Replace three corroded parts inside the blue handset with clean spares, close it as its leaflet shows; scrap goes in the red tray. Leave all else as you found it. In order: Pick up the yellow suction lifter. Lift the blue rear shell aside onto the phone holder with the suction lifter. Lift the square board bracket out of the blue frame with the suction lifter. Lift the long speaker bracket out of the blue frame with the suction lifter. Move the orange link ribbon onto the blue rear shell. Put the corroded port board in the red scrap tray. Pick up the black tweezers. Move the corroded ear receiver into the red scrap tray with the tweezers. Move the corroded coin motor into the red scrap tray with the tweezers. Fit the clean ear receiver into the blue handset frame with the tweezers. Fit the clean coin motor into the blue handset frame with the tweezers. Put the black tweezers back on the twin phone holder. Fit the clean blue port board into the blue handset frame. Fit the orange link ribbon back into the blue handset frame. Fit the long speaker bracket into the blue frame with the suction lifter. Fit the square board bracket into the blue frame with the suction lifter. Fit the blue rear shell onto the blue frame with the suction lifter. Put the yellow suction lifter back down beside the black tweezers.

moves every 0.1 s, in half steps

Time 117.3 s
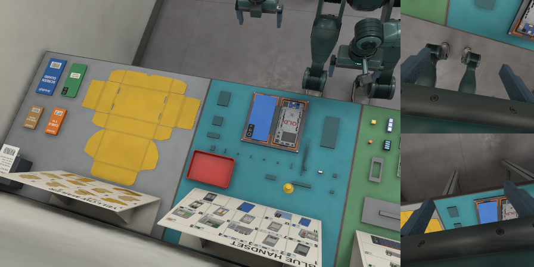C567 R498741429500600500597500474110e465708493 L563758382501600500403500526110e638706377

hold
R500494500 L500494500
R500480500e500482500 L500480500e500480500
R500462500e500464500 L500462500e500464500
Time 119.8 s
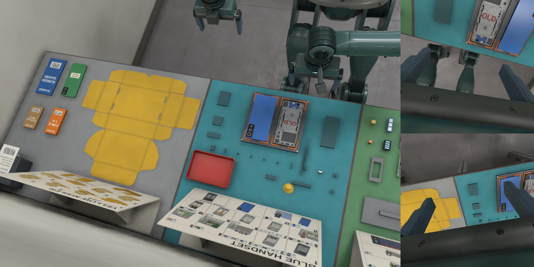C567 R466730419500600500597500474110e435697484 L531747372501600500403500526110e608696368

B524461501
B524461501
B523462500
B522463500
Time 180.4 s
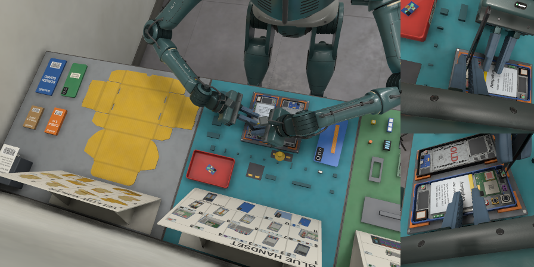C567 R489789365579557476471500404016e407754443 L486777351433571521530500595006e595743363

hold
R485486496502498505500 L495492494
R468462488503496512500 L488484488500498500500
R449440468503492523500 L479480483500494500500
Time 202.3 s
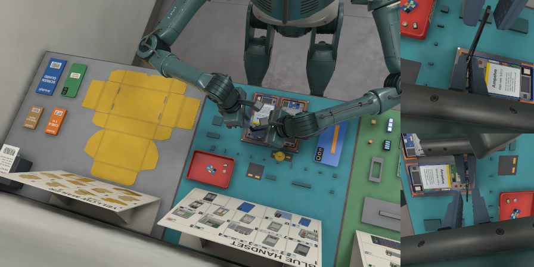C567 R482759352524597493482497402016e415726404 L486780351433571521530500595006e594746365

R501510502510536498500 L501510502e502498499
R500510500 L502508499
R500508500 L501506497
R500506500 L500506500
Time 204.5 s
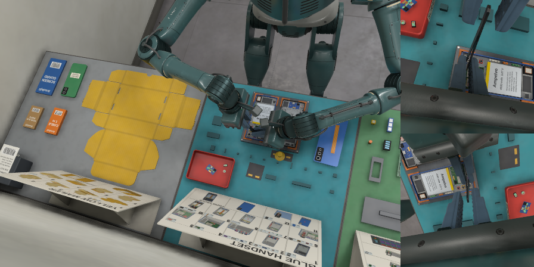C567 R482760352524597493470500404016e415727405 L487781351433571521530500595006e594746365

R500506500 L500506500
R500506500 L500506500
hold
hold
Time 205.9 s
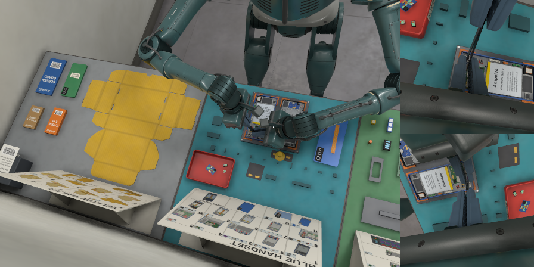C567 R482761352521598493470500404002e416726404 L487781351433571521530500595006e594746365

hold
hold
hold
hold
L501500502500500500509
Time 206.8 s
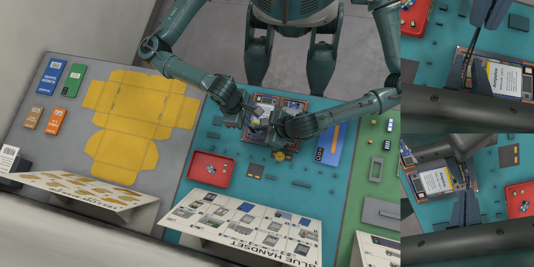C567 R482761352521598493470500404001e416726404 L487781352433571521530500595015e594746365

hold
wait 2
R502500499
R504498500 L504498498
hold
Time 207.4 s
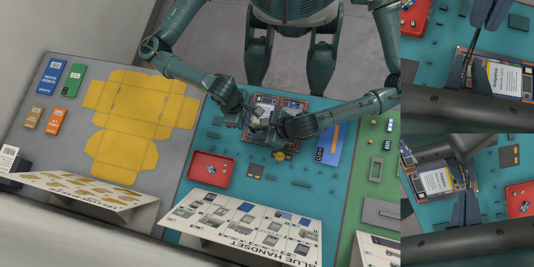C567 R483761352521598493470500405001e416726403 L487781351433571521530500595015e595746365

R502498499
hold
hold
hold
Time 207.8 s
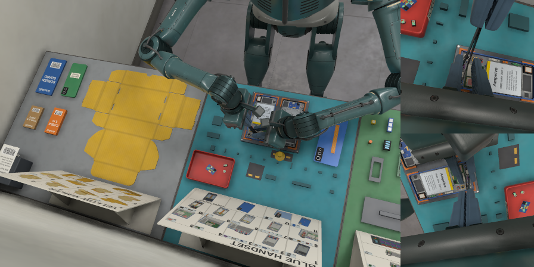C567 R483760352521598493470500404001e417726403 L487781351433571521530500595015e595746365

R501500502
R502498504
hold
hold
hold
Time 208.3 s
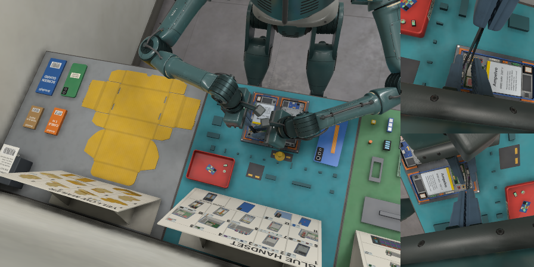C567 R483760352521598493470500404001e416726403 L487781351433571521530500595015e595746365

L500500500500500500497
hold
L500500500500500500497
hold
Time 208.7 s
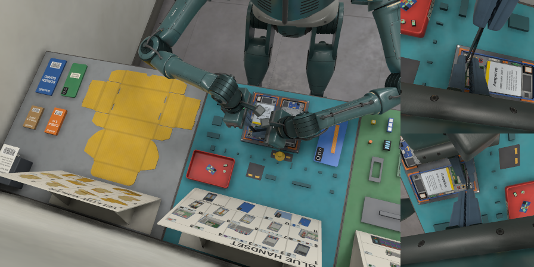C567 R483760352521598493470499405001e416726403 L487781351433571521530500595008e595746365

L500500500500500500497
hold
hold
hold
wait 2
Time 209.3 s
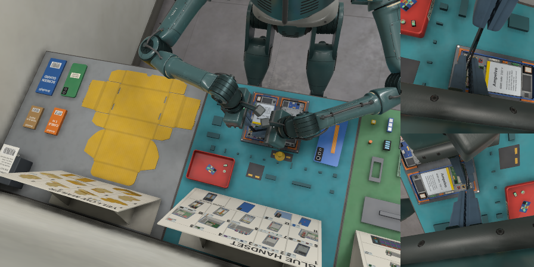C567 R483760352521597493470499405001e416726403 L487781351433571521530500595006e595746365

R500500500500500500515
hold
hold
hold
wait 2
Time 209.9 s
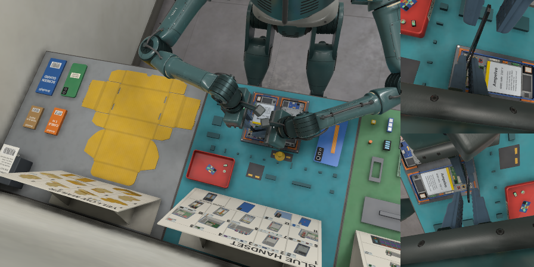C567 R483760352521597493470499405016e416726403 L487781351433571521530500595006e595746365

R500500500499502498500 L500500500500504500500
R497500503497508497500 L501498502500510500500
R496500506496512495500 L501498502500510500500
hold
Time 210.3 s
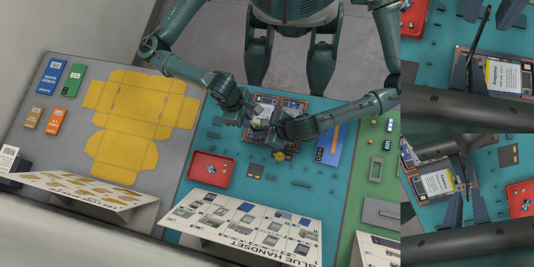C567 R483760353522597490466498406016e415727405 L487780351434571525535500594006e594745365

hold
hold
hold
R499500498
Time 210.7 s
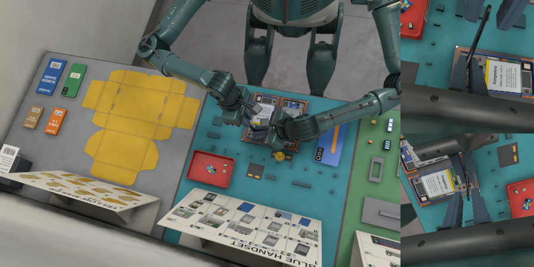C567 R483760353523597490465498406016e415727405 L487780352434571525535500594006e594745364

R499502498500498500500 L497502499500498500500
R500504500 L497504499
R500506500 L500506500
hold
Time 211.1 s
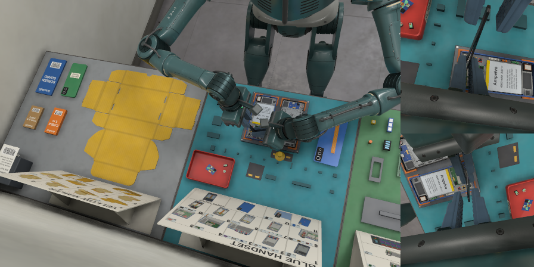C567 R483761353523597490466498406016e415727405 L487781351433571524535500594006e594746365

L502504499
hold
hold
R500500500500500500484
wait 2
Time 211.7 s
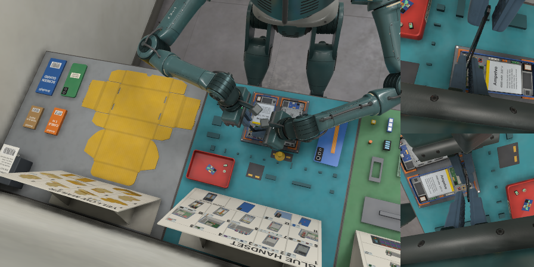C567 R483761353523597490466498406005e415727406 L487781351433570524535500594006e594746365

hold
hold
hold
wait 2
L500504500500500500520
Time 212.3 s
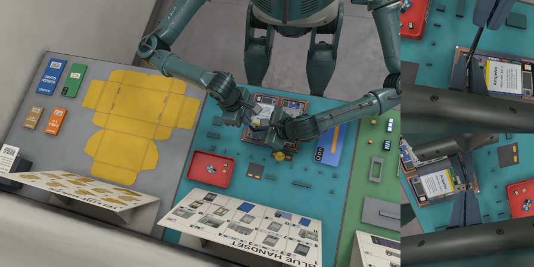C567 R483761353523597490466498406001e415727406 L487781352433570524535500594006e594746365

hold
hold
hold
hold
hold
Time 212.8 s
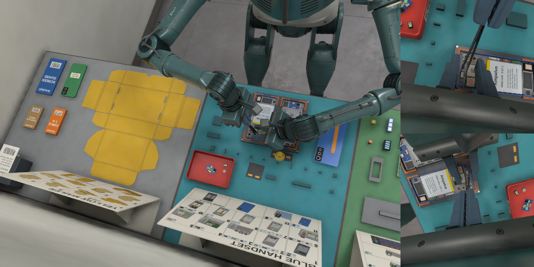C567 R483761353523597490466498406001e415727406 L487781352433570524535500594026e594746365

R500496500 L500496500
R500490500 L500488500
R509480505 L507476506498500501500
R524468514 L522464514
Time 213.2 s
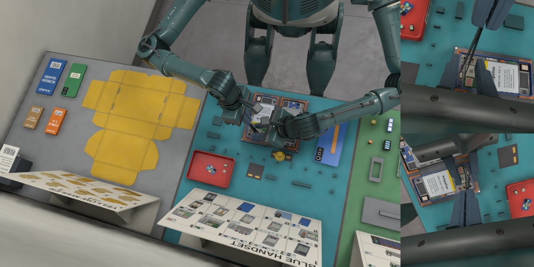C567 R484758353523597490466498406001e415726405 L488778352433570524535501594026e594745364

R547466527502498499500 L547466527500498500500
R573478542502496499500 L573480542502496499500
R589492552502494499500 L590494554502496499500
R591498556502494499500 L593498557502496499500
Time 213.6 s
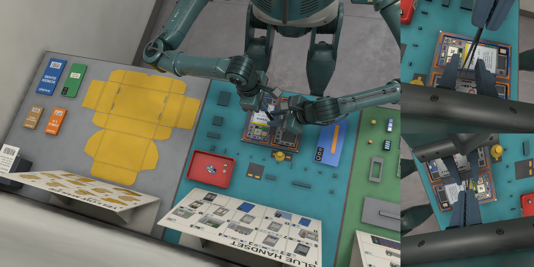C567 R496754361524597491468499405001e421725399 L501774360433571523532501595026e609743369

R584500550 L585500552502496499500e589478543
R574504544 L572506544
R560512537500498500500 L561512539
R548516529 L551516530502500499500
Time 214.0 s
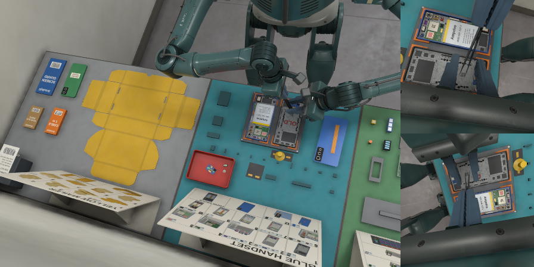C567 R513756371523597492470499405001e430726393 L518775370432571522530500595026e626739378

R530514519501498497500 L532514518
R516508511 L515508509
L502502504500500500500
hold
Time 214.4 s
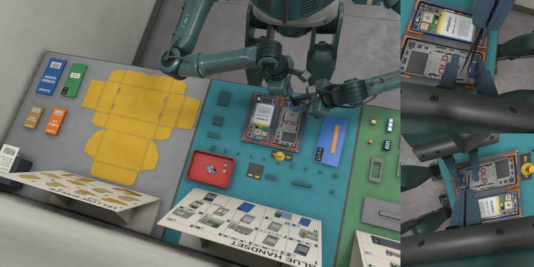C567 R516757372525597492470500404001e433728392 L521777372433571522530499595026e630738381

L500500500
R505502506501500502500 L505504506500500500497
R513508520500500504500 L512510521
R519512527501500506500 L515514528
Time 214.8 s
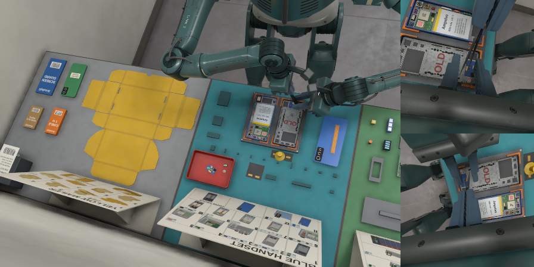C567 R518758375523597492471499404001e434728392 L522778375433571522530499595023e631738382

R517512523 L513516525500500500497
R510510513501500502500 L507514515
R504512505 L502514505500500500497
R503510501 L503508501
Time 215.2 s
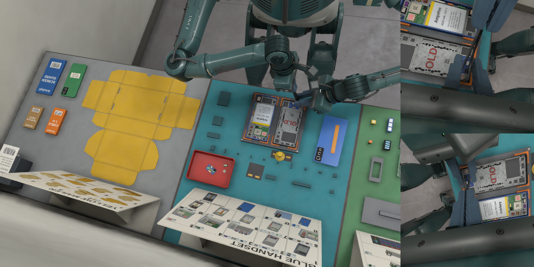C567 R520761377521597493470499405001e437729391 L524781377432571521530500595017e633738385

R504504498 L504504498
R505500498 L505500498
L504500498
hold
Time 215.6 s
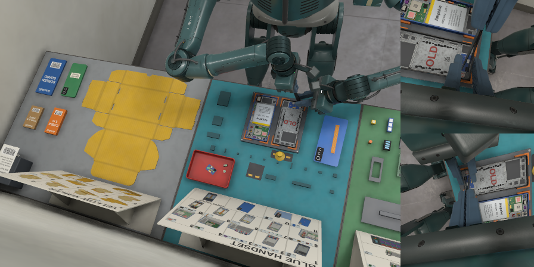C567 R521761377521597493470499405001e437729390 L524781377432570522530499595017e634737385

L500500500500500500497
hold
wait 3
R499500503
hold
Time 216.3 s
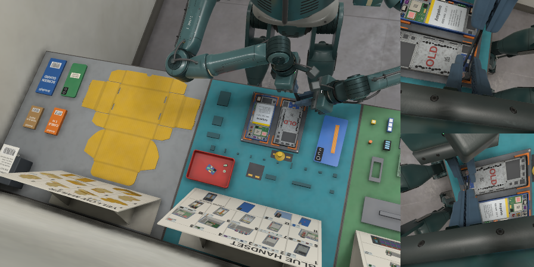C567 R520761377521597493470499404001e437729390 L524781377432570522530499595014e634737385

hold
hold
L500500500500500500497
hold
hold
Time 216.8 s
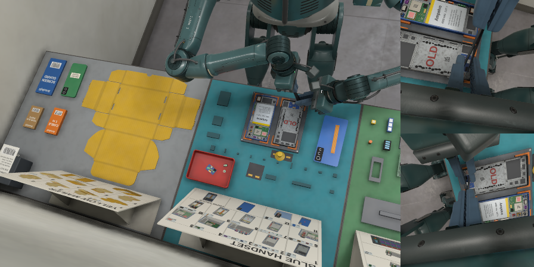C567 R520761377521597493470499404001e437729391 L524781377432571521530500595011e634737385

L500500500500500500497
hold
hold
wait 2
R500500500500500500515
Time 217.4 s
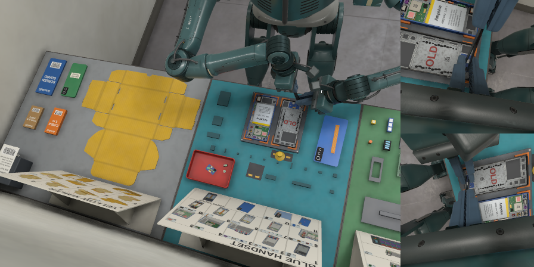C567 R520761377521597493470499405001e437729391 L524781377432571522530499595008e634737385

hold
hold
hold
R490502502501500497500
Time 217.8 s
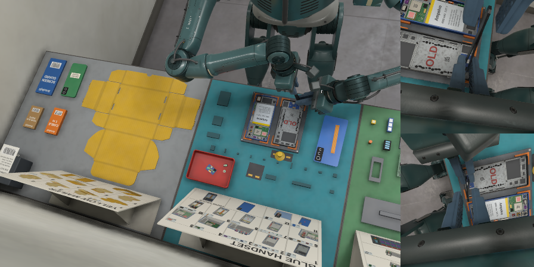C567 R520761377521597493470499405016e437729391 L524781377432571522530499595008e634737385

R474508505499500492500
R468524501495500478500 L498500501
R476544491490500463500
R489564481485500447500
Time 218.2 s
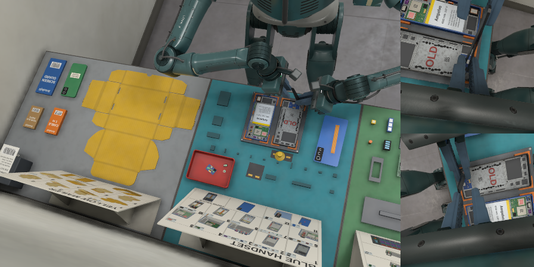C567 R515767377540591488471501404016e426736400 L524781377432571521530499595008e634738385

R498580475481500438500
R502584475481500438500
R503580477482500445500
R500568480485502456500
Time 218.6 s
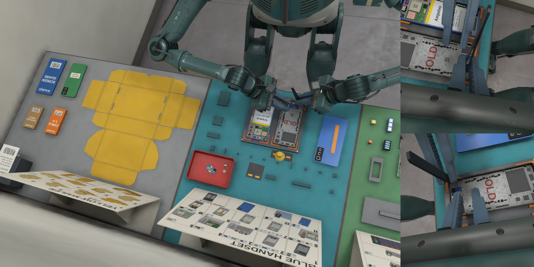C567 R516784372573565479471501404016e414751424 L524781377432571521530500595008e634738385

R499556487490502474500
R499538494494502487500 L500498500
R501518497 L500494500
L500488500
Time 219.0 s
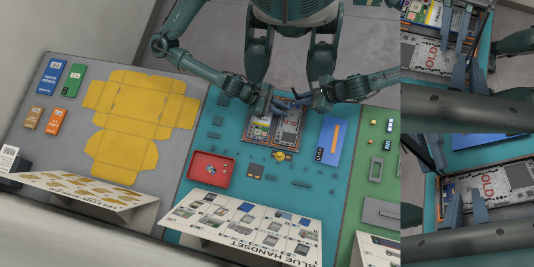C567 R516790371578557476470500404016e414755430 L524780377432571521530500595008e634737385

L500480500
L500480500
hold
hold
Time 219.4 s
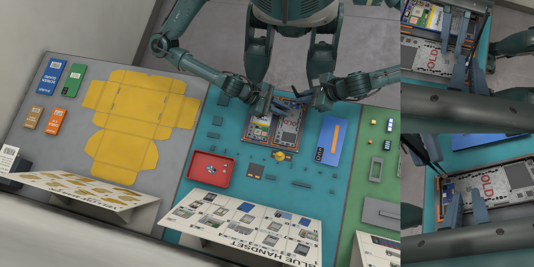C567 R516790370578557475470500404016e414755430 L524777377432571521530500595008e634736384

hold
R488480508503498507500 L490498502
R473452514507498516500 L480496504
R460430524509500531500 L473494508
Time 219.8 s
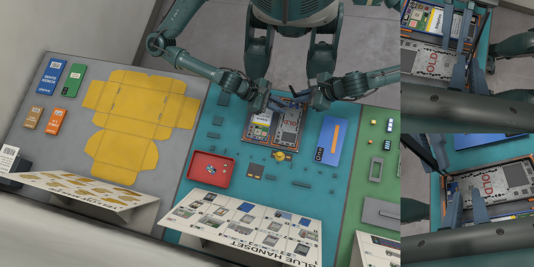C567 R512784373574564478471500404016e412752429 L522777378432571522530499595008e633737383

R451426533513500544500 L469496509
R447422539515500553500 L465498511
R444422540517500558500 L462500513
R442424541517500558500 L457500512
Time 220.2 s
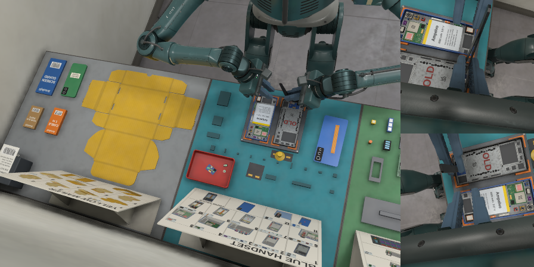C567 R501768381545588485470499404016e409739419 L514776380433571522530499595008e627741380

R447428539517498554500 L454500514
R466448526511494539500 L447506515
R490472511503486521500 L444510516
R505490502496472511500 L457510512
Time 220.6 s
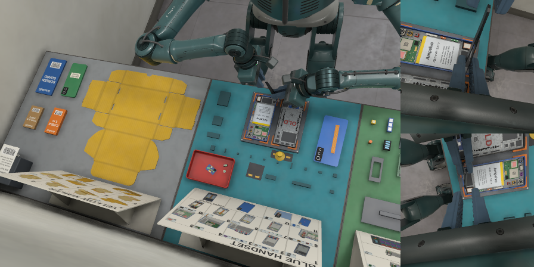C567 R495759385524597492477498403016e412728408 L503778383433571522530499595008e616747375

R512496497492464506500 L477506508
R512500497495474502500 L493504503
R505500498
hold
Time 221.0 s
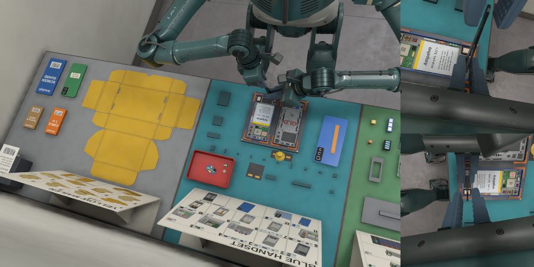C567 R497759384524597493492494400016e414727406 L502778384433571521530500595008e613749375

hold
R499504503505524498500 L500504500
R499510503511544495500 L500510500
R498510501509536496500 L500512500
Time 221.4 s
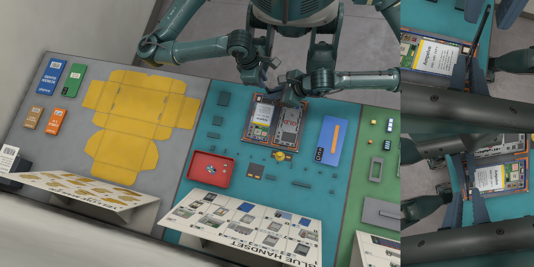C567 R497760385524597492473499404016e414728407 L502780384433571521530500595008e613749375

R500508500 L501508502
R500508500 L500506500
R501506502500500500500 L500506500
R500504500
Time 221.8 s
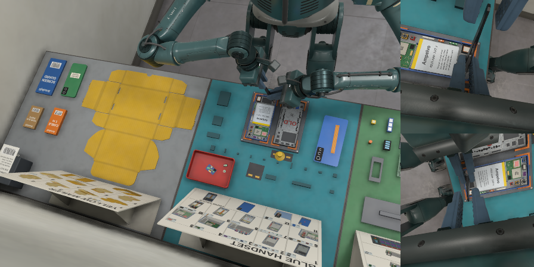C567 R497761385524597492471500404016e414729407 L502781384432570522530500595008e613750375

hold
hold
hold
R500500500500500500484
hold
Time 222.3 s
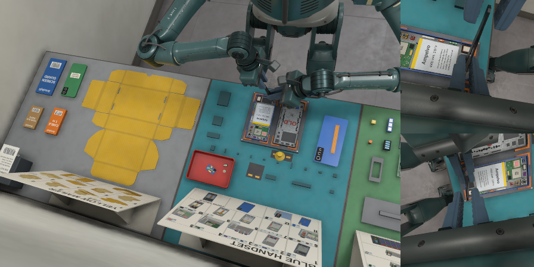C567 R497761385524597492471500404010e414729407 L502781384432571522530500595008e613750375

hold
L500502500
hold
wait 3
L500502500500500500512
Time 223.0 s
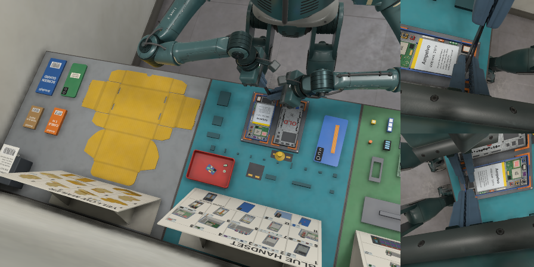C567 R497761385524597492471500404001e414729407 L502781384432570521530500595008e613750375

hold
hold
hold
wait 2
R500496500 L500494500
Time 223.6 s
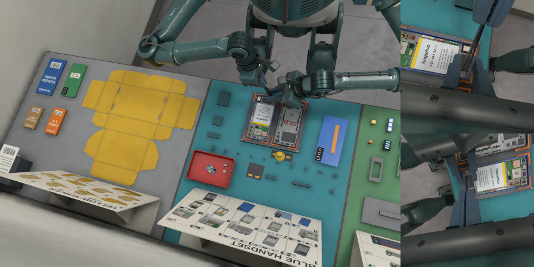C567 R497761385524597492471500404001e414729407 L502781384432571521530500595020e614750376

R500490500 L500488500
R498478495 L498478495501500502500
R492468482 L490468483502500504500e495484485
R482468460 L482470460502500510500
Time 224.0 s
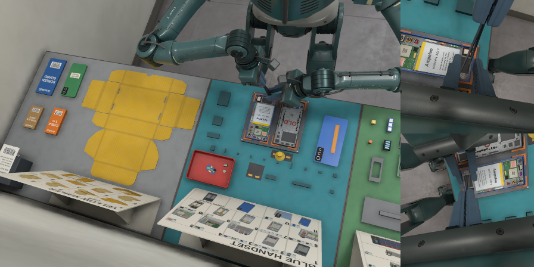C567 R496757383524597492471500404001e414727406 L501777383432570522530500595020e613748374

R470484437 L472486436505500515500
R462496420 L466500419506500519500
R459504413 L462506414506500519500
R459504413 L461506412505500522500
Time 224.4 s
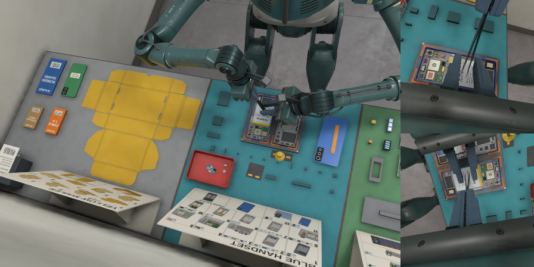C567 R489755368525597493471500404001e413725407 L494776367424560525530499595020e609749372

R459504413 L462506414505500522500
R470502432 L472504432505498515500
R485500465 L487502466501498508500
L497500493
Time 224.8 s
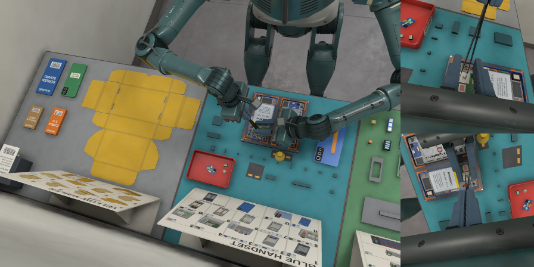C567 R483756355525597493471501404001e414724405 L488777354417550526530499595020e601752371

hold
hold
L500502500500500500480
hold
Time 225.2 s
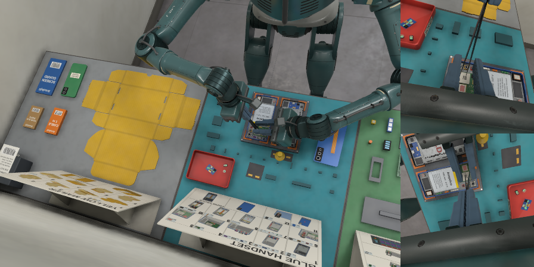C567 R483755355525597493471500404001e414724405 L488777354417550526530500596015e602752372

hold
hold
hold
hold
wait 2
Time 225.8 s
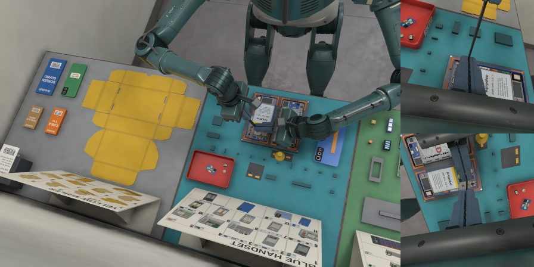C567 R483755355524597492470499404001e414724405 L488777354417550526530499596001e602753372

R500500500502500499519
hold
hold
R500500500500500500500
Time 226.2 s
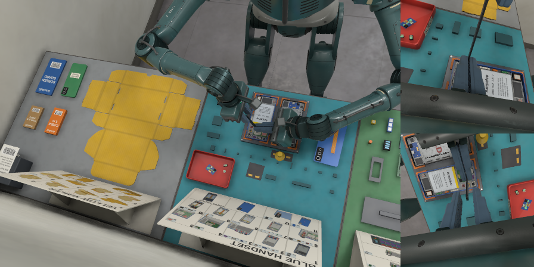C567 R483755355525597493470500404020e414724405 L488777354417550526530500596001e602753372

hold
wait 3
R498494501
R495482502
R492474506
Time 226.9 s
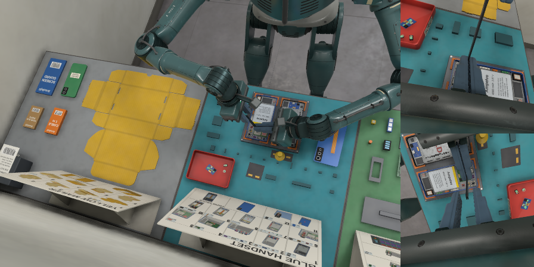C567 R482754355525597492470500404020e414723405 L488777354417550526530500596001e602753372

R491476509499500498500
R490484513498500496500 L509498496505492491500
R488492516498500495500 L526498489512478477500
R487502521499500492500 L538496483518466466500
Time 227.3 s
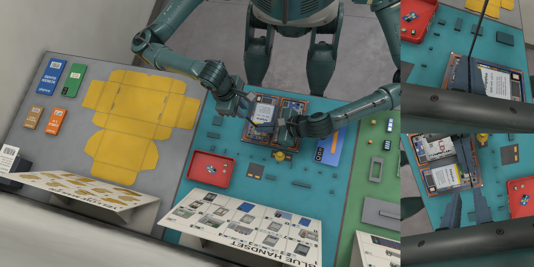C567 R480750358527596491470500405020e411722408 L490777353419555522523494597001e604750371

R487510525498500490500 L541498484520460462500
R489516529498500490500 L540498482520460462500
R487518530498500490500 L540498482520460462500
R487518530497500488500 L542496481522460462500
